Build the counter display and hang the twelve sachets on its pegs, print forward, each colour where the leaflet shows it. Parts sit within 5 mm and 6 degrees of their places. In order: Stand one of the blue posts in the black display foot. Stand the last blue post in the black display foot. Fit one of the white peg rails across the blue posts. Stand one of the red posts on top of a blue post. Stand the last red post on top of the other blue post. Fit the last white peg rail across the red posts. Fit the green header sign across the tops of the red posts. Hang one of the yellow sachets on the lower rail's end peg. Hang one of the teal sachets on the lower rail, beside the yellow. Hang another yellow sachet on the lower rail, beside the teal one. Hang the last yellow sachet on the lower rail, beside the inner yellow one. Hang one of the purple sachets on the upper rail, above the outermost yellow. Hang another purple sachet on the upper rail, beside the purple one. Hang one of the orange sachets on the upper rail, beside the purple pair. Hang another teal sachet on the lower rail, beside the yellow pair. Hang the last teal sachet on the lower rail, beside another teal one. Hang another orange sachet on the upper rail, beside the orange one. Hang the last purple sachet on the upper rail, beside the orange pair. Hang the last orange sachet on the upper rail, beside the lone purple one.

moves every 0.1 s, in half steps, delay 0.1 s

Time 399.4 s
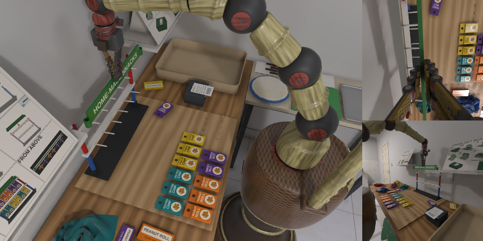C550 R438659444501600500595499470007e539585414

R441508522
R458512515
R476514511
R488512506
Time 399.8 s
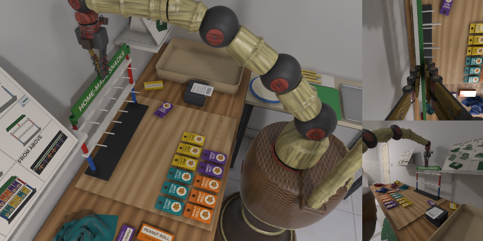C550 R428661448501600500595499470007e530596417

R498508504
R502502502
hold
hold
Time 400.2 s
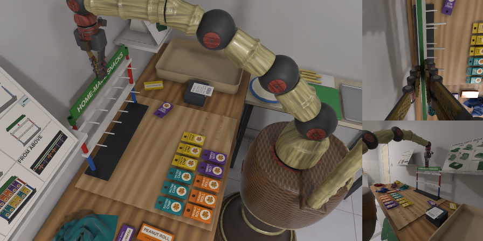C550 R427663448500600500595500470007e529597417

R504496500
hold
R504498500
R506500500500502500500
R506504500
hold
R504502502
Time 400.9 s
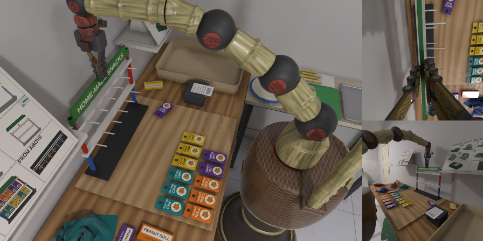C550 R427664448501600500595500469007e529597417

R504502502
R504504502
hold
R506498500502500500500
